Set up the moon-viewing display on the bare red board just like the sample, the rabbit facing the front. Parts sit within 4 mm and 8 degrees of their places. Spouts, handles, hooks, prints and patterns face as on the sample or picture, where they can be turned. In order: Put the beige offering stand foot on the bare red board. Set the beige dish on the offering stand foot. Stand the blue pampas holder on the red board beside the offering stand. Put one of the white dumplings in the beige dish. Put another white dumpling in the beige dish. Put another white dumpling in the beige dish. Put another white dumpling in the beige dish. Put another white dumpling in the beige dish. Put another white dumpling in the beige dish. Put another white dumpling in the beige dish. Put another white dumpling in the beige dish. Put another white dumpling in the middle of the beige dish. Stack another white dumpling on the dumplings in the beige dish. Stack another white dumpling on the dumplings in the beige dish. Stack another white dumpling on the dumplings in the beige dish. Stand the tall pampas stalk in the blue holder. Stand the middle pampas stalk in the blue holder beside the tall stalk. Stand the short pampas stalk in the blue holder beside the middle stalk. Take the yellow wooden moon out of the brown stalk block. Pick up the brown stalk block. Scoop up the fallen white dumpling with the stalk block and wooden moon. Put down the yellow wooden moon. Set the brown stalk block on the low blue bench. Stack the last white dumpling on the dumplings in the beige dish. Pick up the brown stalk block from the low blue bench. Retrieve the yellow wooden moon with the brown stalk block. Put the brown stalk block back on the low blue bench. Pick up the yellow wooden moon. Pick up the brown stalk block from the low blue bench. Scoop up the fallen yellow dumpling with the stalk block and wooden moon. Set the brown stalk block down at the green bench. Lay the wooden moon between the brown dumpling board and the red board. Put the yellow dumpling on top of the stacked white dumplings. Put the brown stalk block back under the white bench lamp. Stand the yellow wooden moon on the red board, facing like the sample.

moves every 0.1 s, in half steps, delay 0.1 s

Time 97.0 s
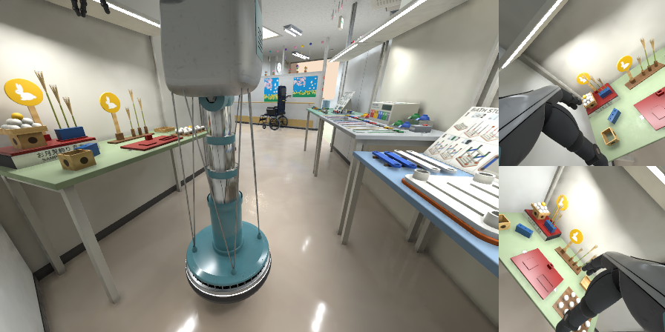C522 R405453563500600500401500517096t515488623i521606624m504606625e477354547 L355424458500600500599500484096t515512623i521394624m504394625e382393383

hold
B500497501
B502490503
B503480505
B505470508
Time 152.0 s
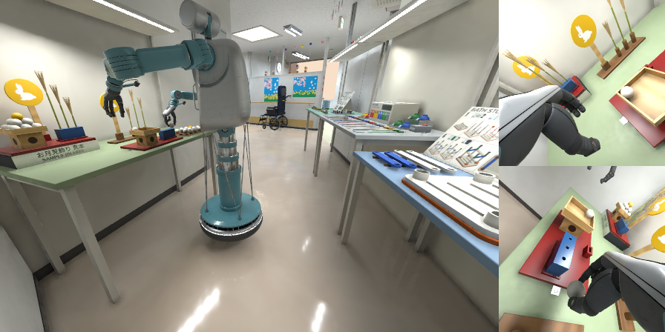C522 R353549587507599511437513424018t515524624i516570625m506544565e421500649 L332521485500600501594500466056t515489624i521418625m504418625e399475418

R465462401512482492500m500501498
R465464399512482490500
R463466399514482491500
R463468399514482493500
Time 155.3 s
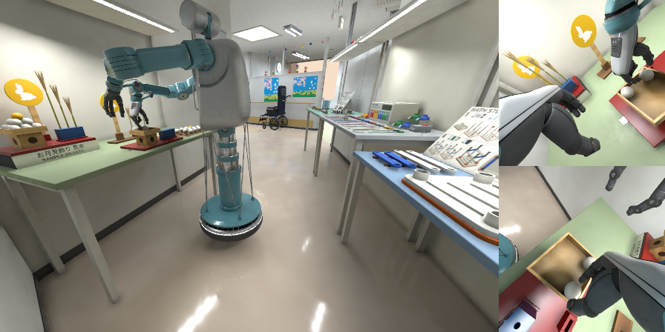C522 R334541535514591538468541414023t515520624i515573625m506543569e381492590 L332521484500600501594500466056t515489624i521418625m504418625e399475418

R516470585489498502500
R518484602487498504500
R520498604487496504500
R520510606487496504500
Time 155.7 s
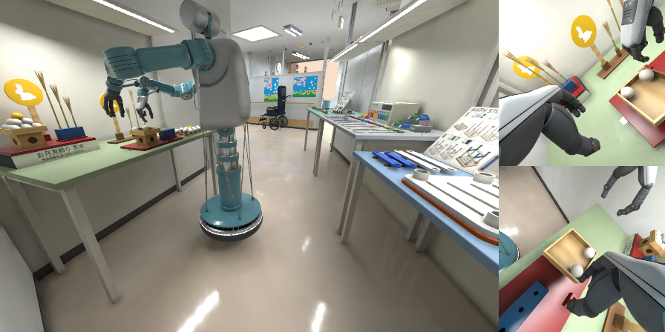C522 R337534551511594532469533411024t515520624i515574625m506543574e384494609 L332521485500600501594500466056t515489624i521418625m504418625e400474418

R520520606487496504500
R520528604487498502500
R520532602487498502500
R518536602487496504500
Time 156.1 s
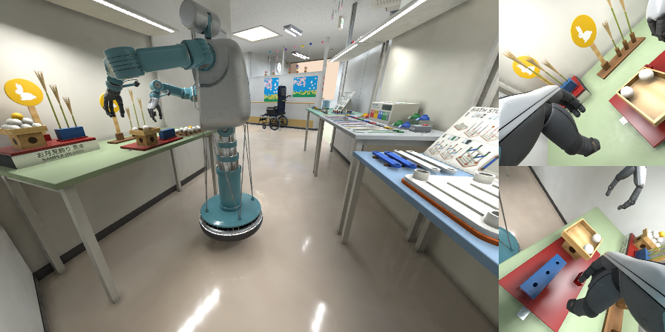C522 R341538573507597523470524407024t515520624i515574625m506543574e396498629 L332521485500600501594500466056t515489624i521418625m504418625e400474418

R518538602487496504500
R518538602487498504500
R518536602487498504500
R518536602487498504500
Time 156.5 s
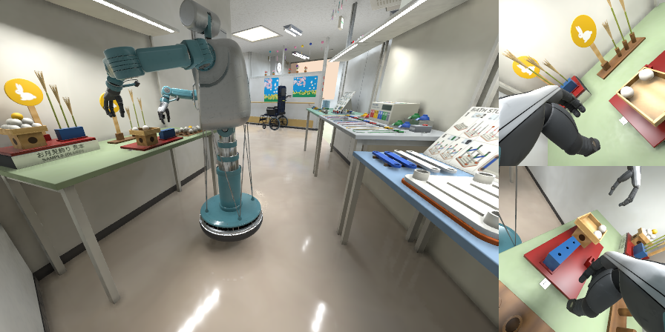C522 R345546594504599513472514405024t515520624i515574625m506543574e409498643 L332521485500600501594500466056t515489624i521418625m504418625e400474418

R517536599487496504500
R516538591489496504500
R515538578491498504500
R510536551493500503500
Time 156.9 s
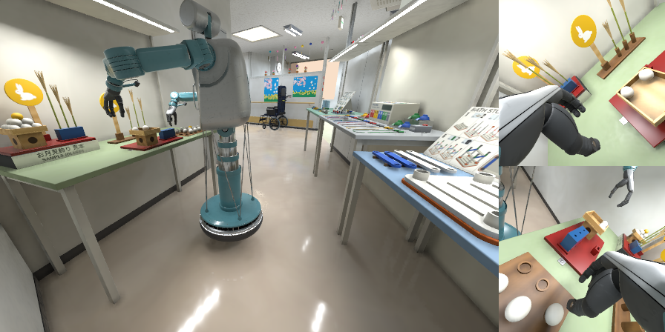C522 R348553614501600503474503404024t515520624i515574625m506543574e419497650 L332521485500600501594500466056t515489624i521418625m504418625e400474418

R504532521
R499520504
hold
hold
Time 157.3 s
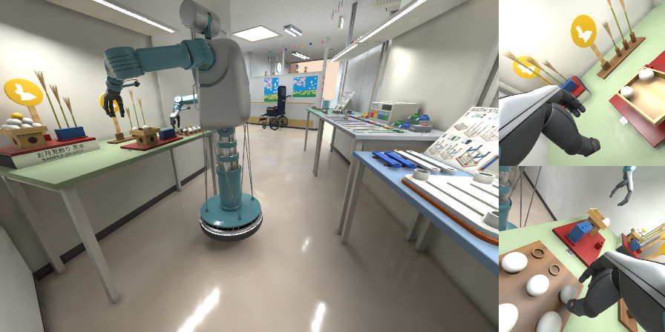C522 R349560621500600500474500403024t515520624i515574625m506543574e421498650 L332521484500600501594500466056t515489624i521418625m504418625e400474418

hold
R500512500t500496500i500503500
R500524500
R502530500
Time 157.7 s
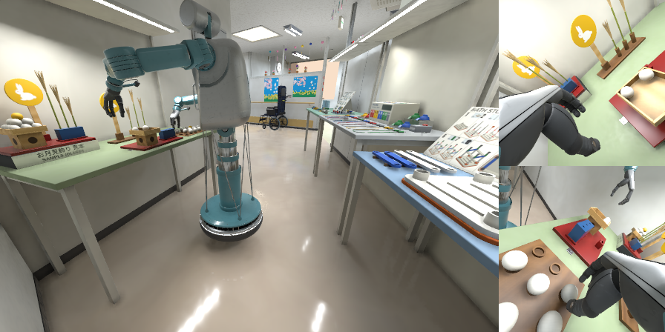C522 R349561621500600500474500403026t515518624i515575625m506543574e421498650 L332521484500600501594500466056t515489624i521418625m504418625e399474418

R502528500
R500518498
hold
hold
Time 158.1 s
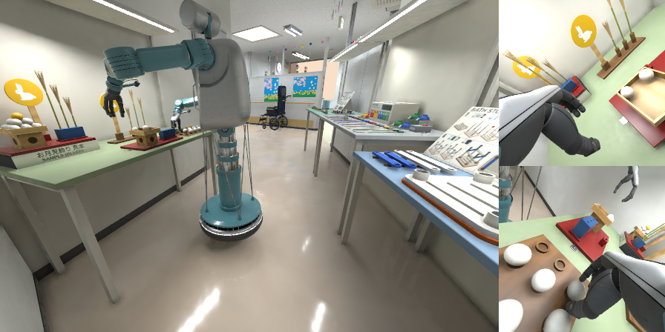C522 R350566621500600500474500403029t515516624i515577625m506543574e421501648 L332521485500600501594500466056t515489624i521418625m504418625e399474418

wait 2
Rt501504500i500498500
Rt501510500i500492500
Rt500512500i500489500
Rt500501500i500498500
Rt500503499i500498499m500500499
